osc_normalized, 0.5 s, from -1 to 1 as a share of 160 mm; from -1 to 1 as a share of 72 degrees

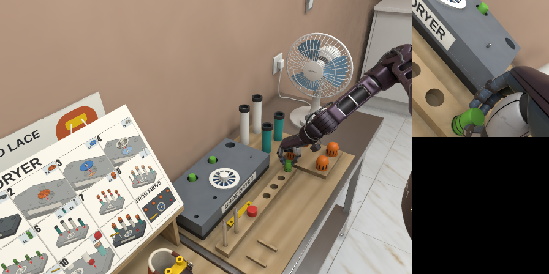R 373 -375 71, 0 0 -100, 99 -16 0, 17, tips 13 24 104, 20 54 105, 5 54 105, -8 33 51, -18 33 46. Base. Camera 322 514 794, 30 -77 -57, -95 -31 -8

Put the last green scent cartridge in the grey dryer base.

[0.039, -0.010, 0.212, 0.001, 0.000, -0.006, 0.93, 0.000, 0.000, 0.000, 0.000, 0.000, 0.000, 0.000, 0.000, 0.000, 0.001, -0.001, -0.012, -0.006, 0.007, -0.016, 0.000, 0.000, 0.000]
